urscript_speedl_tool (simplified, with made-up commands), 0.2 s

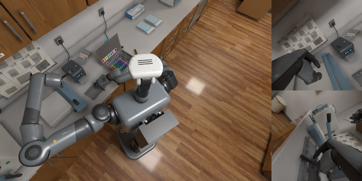R -275 1080 570, -44 88 17, -76 -27 -59, 3, tips 17 33 124, 25 61 125, 6 44 75, -13 41 66. L -472 808 424, 0 100 0, 84 0 -55, 5, tips 16 -31 123, 25 -61 125, 6 -44 75, -13 -40 67. Base. Camera 1121, 4 90 44, 100 -4 0

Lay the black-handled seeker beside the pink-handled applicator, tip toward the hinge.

right: speedl(in_tool([0.000, 0.001, 0.024, 0.00, 0.00, 0.00]), a=5)
right: rq_move(245)
right: set_thumb([0.000, 0.000, 0.000])
right: set_index([0.000, 0.000, 0.000])
right: set_middle([0.000, 0.000, 0.000])
right: set_ring([0.000, 0.000, 0.000])
left: speedl(in_tool([0.000, 0.000, 0.000, 0.00, 0.00, 0.00]), a=5)
left: rq_move(243)
left: set_thumb([0.000, 0.000, 0.000])
left: set_index([0.000, 0.000, 0.000])
left: set_middle([0.000, 0.000, 0.000])
left: set_ring([0.000, 0.000, 0.000])
set_base([0.000, 0.000, 0.00])
